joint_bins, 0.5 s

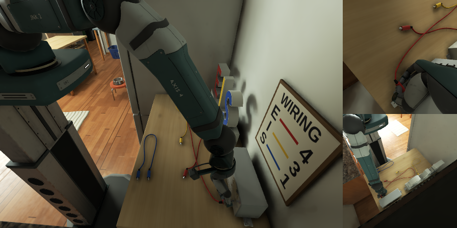R joints 19 75 70 20 -121, 648 -242 30, 31 -65 -69, -1 73 -69, 0, tips 18 36 106, 19 56 108, 7 45 63. Torso joints 869. Base. Camera 503 -454 541, -5 78 -62, 100 5 -3

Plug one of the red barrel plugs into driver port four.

127 130 122 132 129 0 128 128 128 128 128 128 128 128 128 128 128 128 128
